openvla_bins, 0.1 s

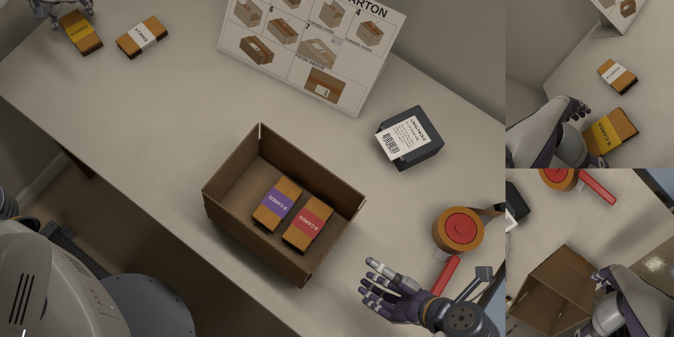R 227 198 1065, -78 -50 39, 16 44 88, 96, tips 15 -12 123, 21 105 125, 4 106 126, -13 107 122, -28 104 102. L -473 -395 1452, -9 39 92, -81 51 -29, 86, tips 15 4 124, 21 -97 126, 4 -97 125, -13 -98 122, -27 -98 106. Base. Camera 1317, 0 -33 -94

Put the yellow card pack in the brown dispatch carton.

128 128 128 128 128 128 255 128 128 128 128 128 128 128 128 128 128 128 128 128 128 128 129 132 138 128 128 128 229 128 128 128 128 128 128 128 128 128 128 128 128 128 128 128 128 128 128
